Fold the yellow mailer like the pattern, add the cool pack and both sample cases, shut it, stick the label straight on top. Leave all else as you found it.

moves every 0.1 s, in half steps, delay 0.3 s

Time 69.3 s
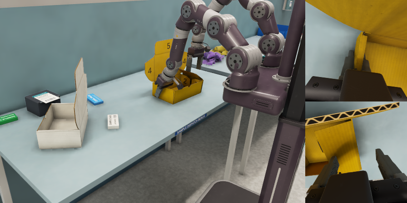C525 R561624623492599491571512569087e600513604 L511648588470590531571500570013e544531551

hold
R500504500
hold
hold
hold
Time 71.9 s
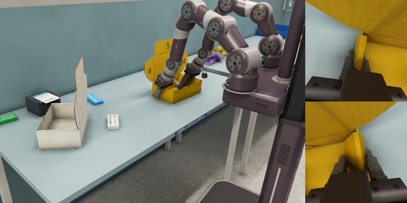C525 R551644625462589525571511570046e593527600 L510648588470590531571500570013e544531550

R504498506520502480500
R507498511514500484478e479502493
R512500515503500497500
R510500512492500510460
R505500504486500514500
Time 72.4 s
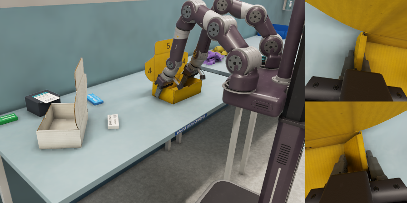C525 R551644627477588541571487569040e585528596 L510648588470590531571500570013e544531550

R497502497488502510500
hold
Re502500501
hold
Re498500499
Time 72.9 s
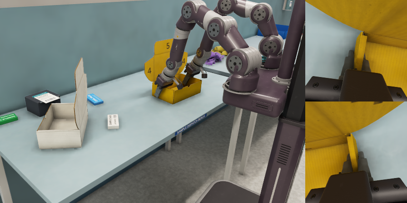C525 R552644628468589532571500570013e592528599 L510648588469590531571500570013e544532550

Re502500501
hold
Re497500501
Re497500501
Re497500501
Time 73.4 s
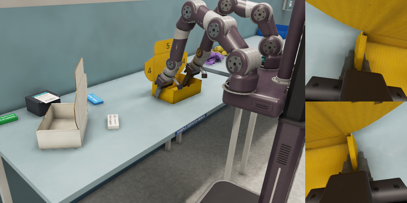C525 R552644628468589533571500570013e593528599 L510648588469590531571500570013e544532550

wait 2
R498518499501500496505
R496534501504500495500
R497544501
R498542499503504497505
R500534500
R500528500503502497510
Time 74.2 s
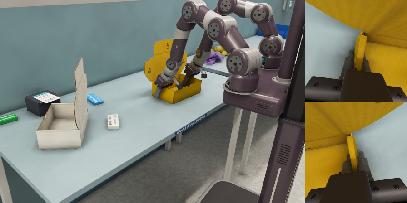C525 R552646629469589533570499571014e591530600 L510648588469590530571500571013e544532550

R500528500506502496509
R499528502
R497528501509504499500
R497526501
hold
